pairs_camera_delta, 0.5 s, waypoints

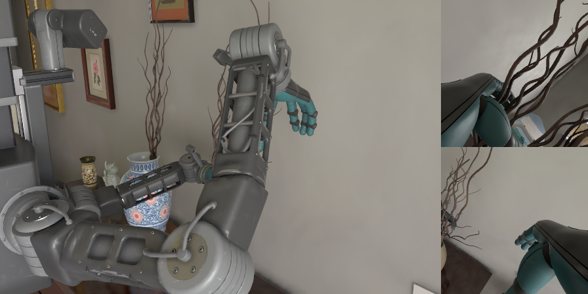R 113 -22 985, -4 88 47, 71 -31 64, 96, tips 15 -12 123, 21 106 124, 4 106 125, -13 107 122. L 38 116 1423, 12 42 -90, -99 14 -7, 75, tips 15 -2 124, 21 -91 125, 4 -91 126, -13 -92 122. Base. Camera 1775, -3 -95 -30

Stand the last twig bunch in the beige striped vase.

R: position x=+0 y=+0 z=+0 | L: position x=+11 y=-10 z=+32 grip=+10 thumb thumb_x=+0 thumb_y=+5 thumb_z=+0 index index_x=+0 index_y=-5 index_z=+0 middle middle_x=+0 middle_y=-6 middle_z=+0 ring ring_x=+0 ring_y=-6 ring_z=+0 | base forward=+0 left=+0 turn_left=+0.0
